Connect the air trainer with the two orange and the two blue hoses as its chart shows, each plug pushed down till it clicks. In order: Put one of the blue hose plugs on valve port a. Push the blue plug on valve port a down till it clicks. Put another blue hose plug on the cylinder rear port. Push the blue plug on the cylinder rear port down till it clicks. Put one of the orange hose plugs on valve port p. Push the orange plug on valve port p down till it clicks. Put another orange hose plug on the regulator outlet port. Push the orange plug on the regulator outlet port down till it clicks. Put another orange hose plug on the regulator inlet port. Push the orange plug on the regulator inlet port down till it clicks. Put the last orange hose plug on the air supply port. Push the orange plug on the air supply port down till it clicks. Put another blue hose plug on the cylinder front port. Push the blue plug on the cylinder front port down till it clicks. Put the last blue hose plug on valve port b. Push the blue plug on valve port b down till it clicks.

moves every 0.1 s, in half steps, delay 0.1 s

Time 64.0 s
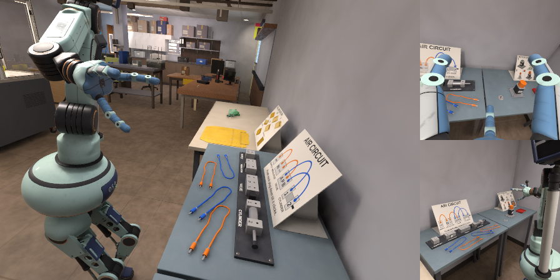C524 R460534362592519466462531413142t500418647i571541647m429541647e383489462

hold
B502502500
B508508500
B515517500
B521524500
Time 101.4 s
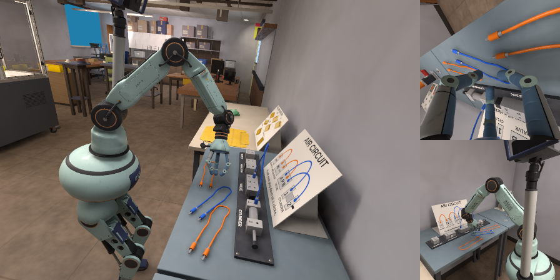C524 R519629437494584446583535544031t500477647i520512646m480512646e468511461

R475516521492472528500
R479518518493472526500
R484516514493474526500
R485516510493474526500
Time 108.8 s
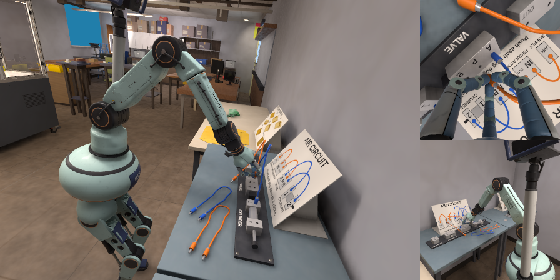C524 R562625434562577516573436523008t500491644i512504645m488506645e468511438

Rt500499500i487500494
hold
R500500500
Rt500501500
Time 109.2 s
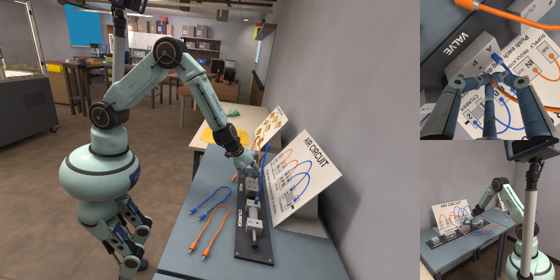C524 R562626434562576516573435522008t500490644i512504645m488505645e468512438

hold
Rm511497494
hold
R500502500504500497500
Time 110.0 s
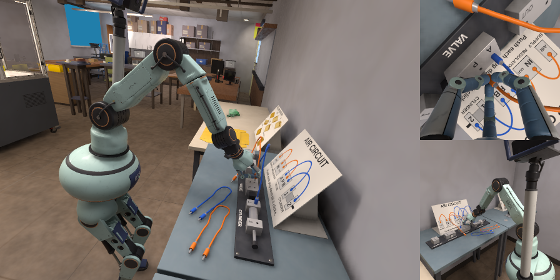C524 R562627434564574521572432518008t500491644i512504645m488505645e469514436

R500512500
R500510500t500499500
R500508500
R500508500
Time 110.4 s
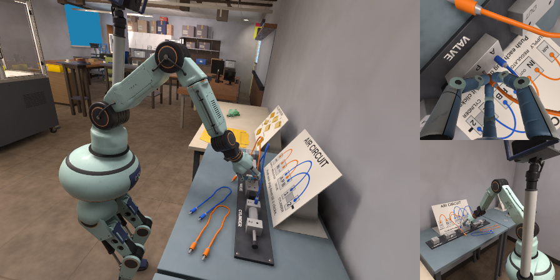C524 R562630434564573521571432518008t500491644i512505645m488505645e470515435

R500506500
hold
hold
hold
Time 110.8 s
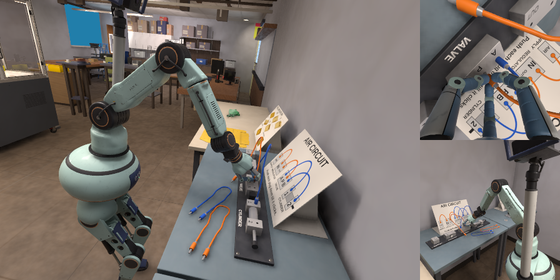C524 R561630434564573521571432518008t500490644i512505645m487505645e471515435

R500508500
R500512500
Rm511496495
Rt500503499i491496496m510496496
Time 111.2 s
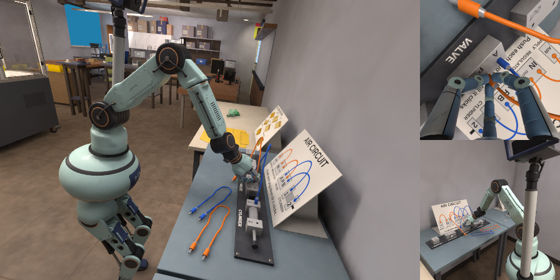C524 R561631434564573521571432518008t500490644i512505645m487506645e471516435

hold
hold
Ri490497495m510496495
hold
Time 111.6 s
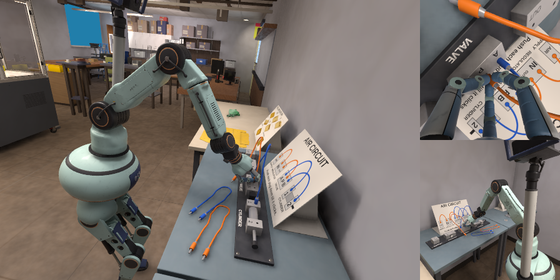C524 R561631434565573521571432518008t500491643i512505645m488506645e471516435

Ri492498496m507497496
R502502501t500501500i497499499m503499499
R504498502t500499500i501501500m499501500
R504492502496502507500t500497500i502501500m498501500
R504488502493504514500t500498500
R504484502490504515500
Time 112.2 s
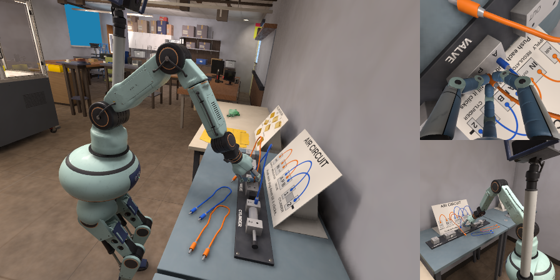C524 R562631434563575520573434518011t500490644i514505645m486506645e471515436

R504484502491504513500
R503490499494502511500m501500500
R500496500
hold
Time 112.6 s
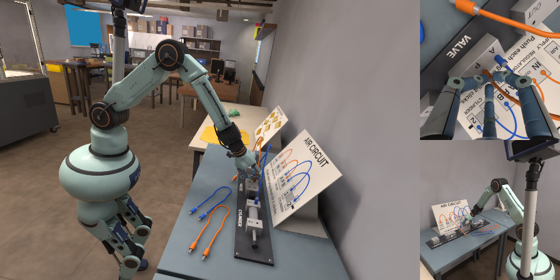C524 R562628434556582514579442520012t500489644i514506645m486507645e469513439

Rt500499502i497501501m502500501
Rt500499502m502500501
Rt500500502i497500501m503499501
Rt500501500i497499499m503499499
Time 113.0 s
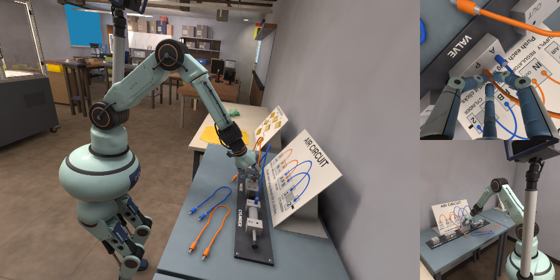C524 R562628434555582514580443520011t500488646i513507646m487507646e469513439

Rt500505497i491495495m509495495
Rt500506496i490495494m509495494
Rt500508496i488494493m511494494
Rt500509496i486493492m513493493
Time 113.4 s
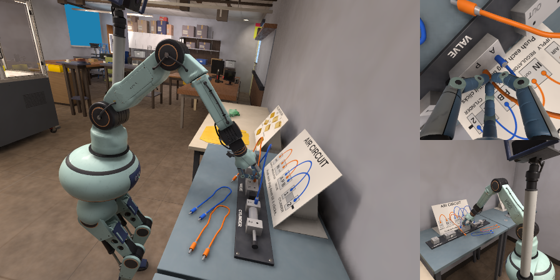C524 R562628434555582514580443520006t500490645i511505645m490505645e469513439

Rt500511495i484492491m515492491
R500506500
R500512500i484492490
R500518500t500511494i482491489m516491489
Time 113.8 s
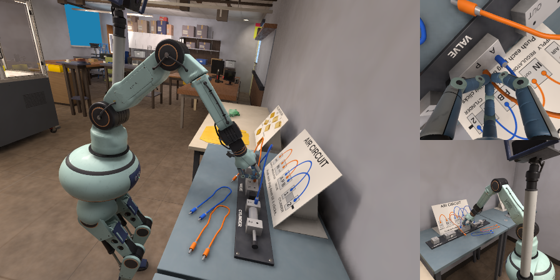C524 R562628434556582514579443520004t500492644i510505645m491505645e470513439

R500522500t500512493i480489487m518490487
R500524500500500500500t500513492i478488485m521488485
R503526499t500511494i481489487m518489488
R502522501t500509495i482490489m516490490
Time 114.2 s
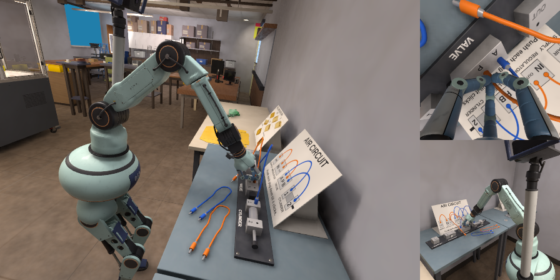C524 R562630434556581514579442520003t500494643i510506645m491506645e471514438

Rt500505498i487493493m511493494
Rt500501500i492495496m506495497
R504518500t500499501i495496498m504496498
hold
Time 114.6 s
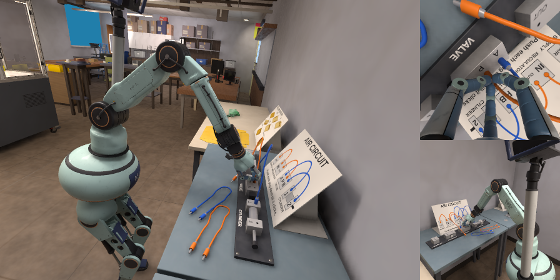C524 R561630434557581514579442520004t500494644i510507645m491507645e471514438

hold
R504516500
hold
R504514502
R504512502t500499500
R504510500t500496501i498498499m501498499
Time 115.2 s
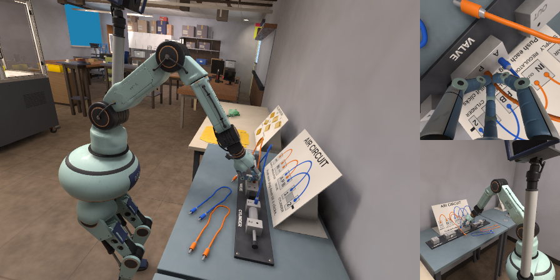C524 R561630434556581514579442520005t500493644i511507645m490507645e470514438

Rt500489502i504501500m495502501
R504510502t500485502i508504501m490504501
Ri509505502m490505502
Rt500494501i508504502m492504502
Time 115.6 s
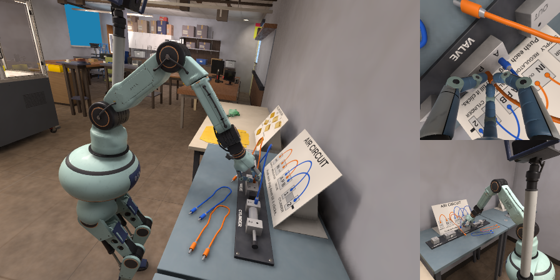C524 R562631434556582514579442520021t500481646i516509646m484509646e471515438

Ri503502501m497502501
Rt500496502i501500500
Rt500495502m501500500
R500500500t500494502
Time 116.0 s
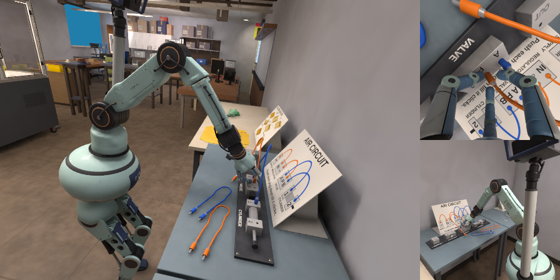C524 R562631434556582514579442520028t500480646i520511647m480512647e471515438

hold
R498498499t500493502
R498498499
R496494498t500494502
R490490497499500502500
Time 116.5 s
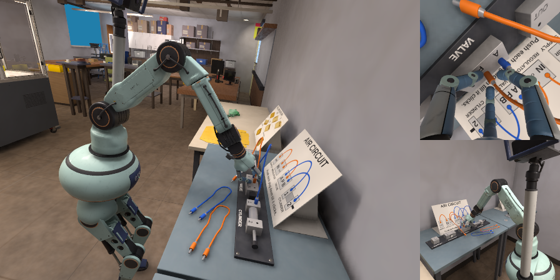C524 R562631434556582514579442520030t500477646i520511647m480512647e470514438

R477482497497496510500
R462476498494494520500t500502500
R447472506490492527500t500504499
R436474518489490530500
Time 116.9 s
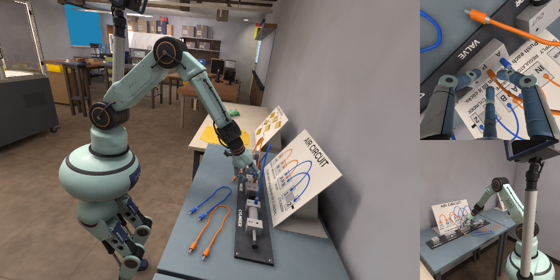C524 R555626433548587513584451524032t500474648i520511647m480512647e465509440

R438484540488490532500t500502499
R449496559487490534500
R463512571488490536500
R476524571488490535500
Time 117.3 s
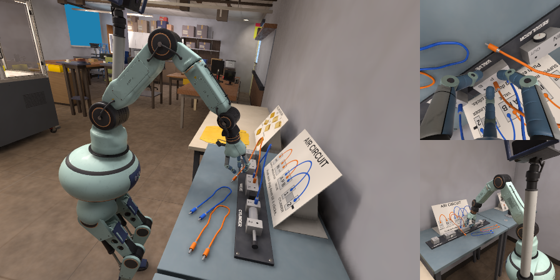C524 R544624441529595508589470533030t500477647i520511647m480512647e462505445

R485534558488490532500
R493536544490490528500
R497536528491490529500
R500530513490492527500
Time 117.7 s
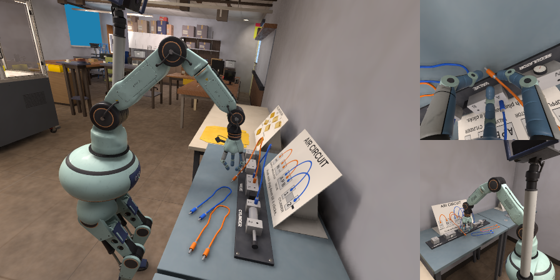C524 R539631454503600500590498543030t500477647i520511647m480512647e472514453

R500518504493496517500
hold
hold
hold
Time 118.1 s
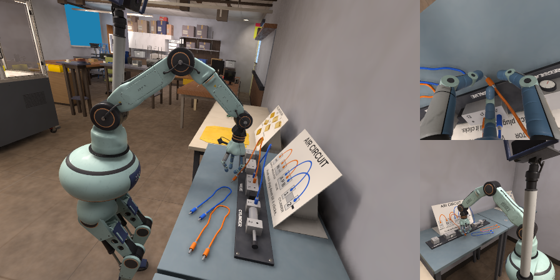C524 R539634455492600496589509545030t500477647i520511647m480512647e475518454

R507512488500498500500t500501500i499500500m501499500
R513522475499496497500t500505498i494497497m506496497
R518528475499496497500t500501500i499500500m501499500
R518526483497496496500
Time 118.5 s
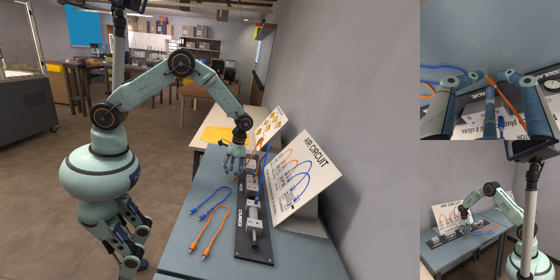C524 R540637452493600496588508547024t500480646i517510645m483510646e477521453

R518526491t500499501m498501501
R514520499499498497500
R508514502
hold
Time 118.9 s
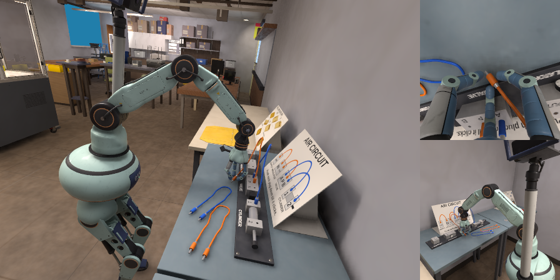C524 R544642450495600495587507548027t500479647i519511647m482511647e480525452

hold
hold
R502500501501500498500t500505500i491495500m504497500
R504502502502502496500i496497500
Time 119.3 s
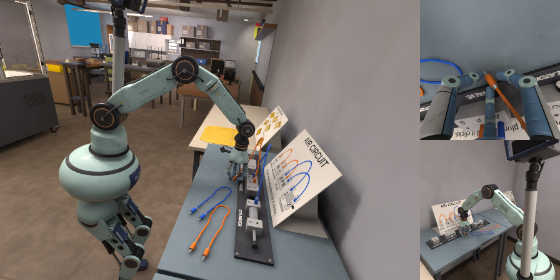C524 R544642450496600495587506548025t500480647i518510647m482510647e480525452

R502502501502502496500t500505500i495497500m504497500
R500500500t500505500i495497500m505498500
Rt500505500m505498500
Rt500501499i498499499m502499499
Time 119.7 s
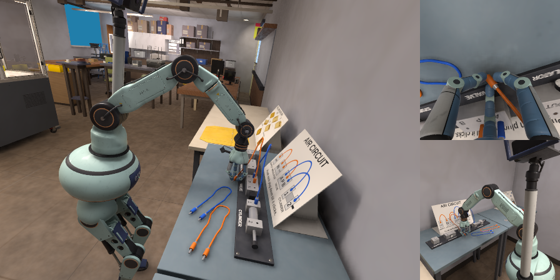C524 R544643450497600496588505548014t500486647i513507648m486508648e479524452

Rt500504497i493496496m507496496
Rt500508495i488493492m512493493
Rt500511495i486492491m514492492
Rt500509496i486494492
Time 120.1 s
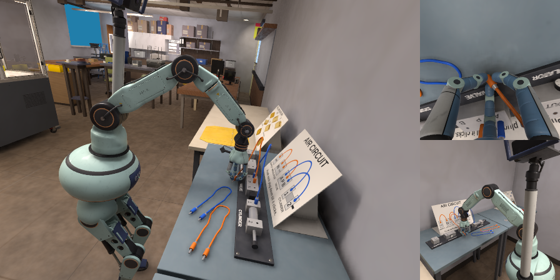C524 R544642450497600496588505548010t500487645i511505646m487506646e479524452

R500496500
R500490500m514493492
R500482500
R500476500
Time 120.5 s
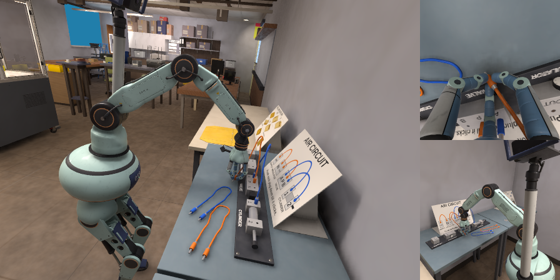C524 R544641450497600496588505548010t500488645i511505646m487506646e479524452

R500474500
R500476500
R500484500
R500494500
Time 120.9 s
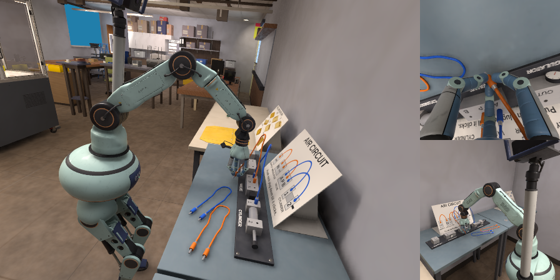C524 R544636450497600496588505548010t500488645i511505646m487506646e477520452

hold
hold
R503488506505498496500i485495492m515494491
R510474515509496487500
R518468525513496480500
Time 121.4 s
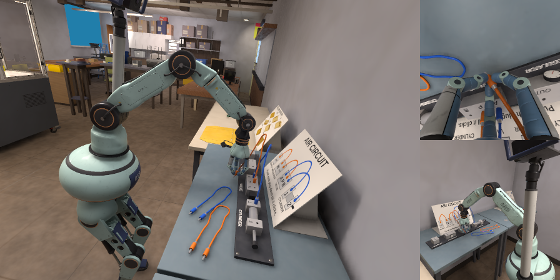C524 R545634452500600498587501549010t500488645i511506646m487506646e475518452

R526470536517496477500
R537472545519494476500t500508496m516493491
R546474549520494475500
R550478547520496475500
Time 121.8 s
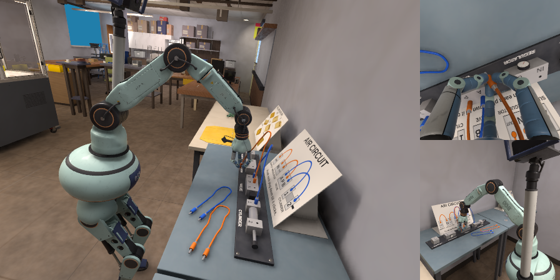C524 R551628459514599509585483550010t500488645i511506646m487506646e472515452

R549486540519496476500
R547494527518494478500
R543498514518494478500
R537502504518496478500i484496492
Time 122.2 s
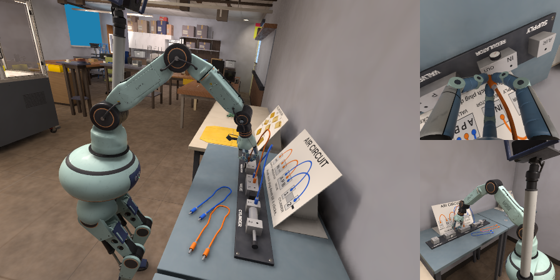C524 R562625468530593523578462550010t500488645i511506646m487506646e473515452

R528506499516496479500
R515510497509498487500
R505510498
Rm516494491
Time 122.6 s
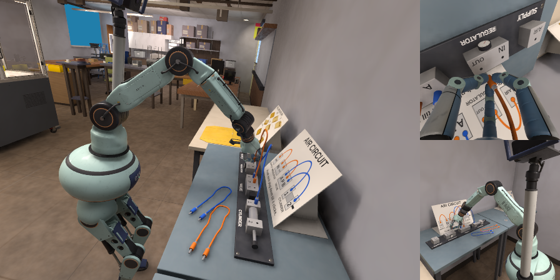C524 R568626469541585533571447547010t500488645i511506646m487506646e475518450

R500504500
hold
hold
R500504500496500503500
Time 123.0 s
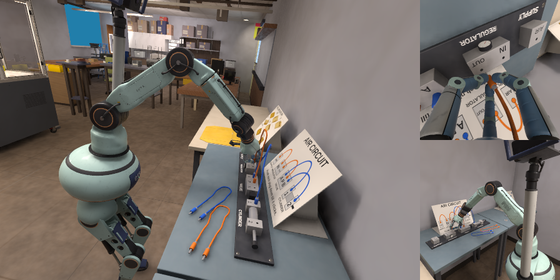C524 R568627469541585533571447546010t500488645i511506646m487507646e475518450

R501508498492500502500
R501512498
R500512500497500501500
R500512500
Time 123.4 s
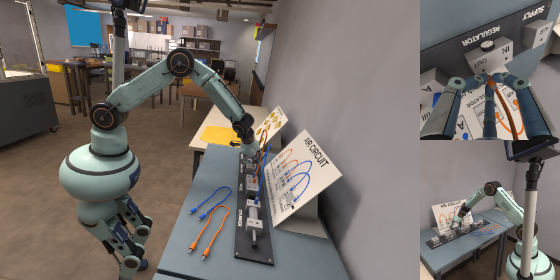C524 R568628468540586530571449548010t500488645i511506646m487507646e476519450

R500510500
R498510499t500507497i484495491m517495491
R500510500
hold
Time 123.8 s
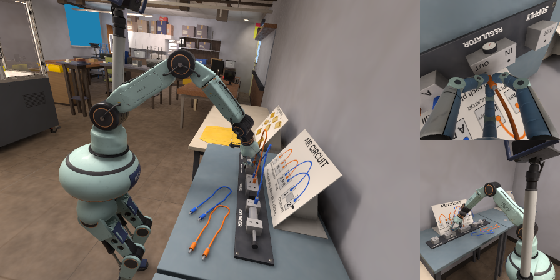C524 R568631468540587530572450549010t500489645i511507646m487507646e477520450

hold
hold
hold
hold
R500508500
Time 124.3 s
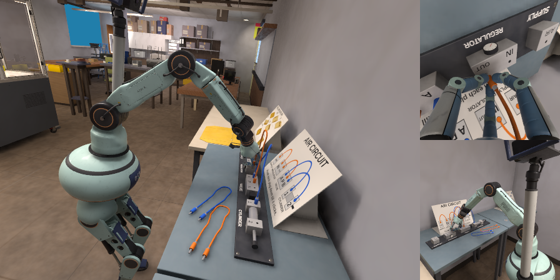C524 R568631468540587530572450549010t500489645i511507646m487507646e477520450

R500514500
hold
Rt500505498i484495492
R503506499
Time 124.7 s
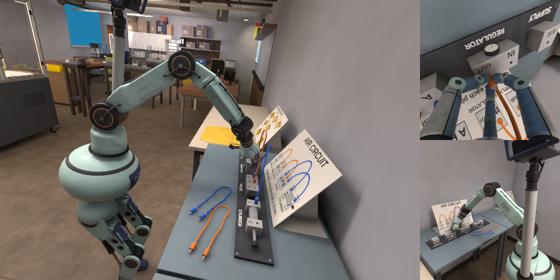C524 R568632468540586530572450549010t500489645i511507646m487508646e477521450

hold
Rt500504498i488496494m513495493
R502502501t500501499i496499498m505498498
R502496501t500499500i501500500m499500500
R502490501t500497500i502501500m498502500
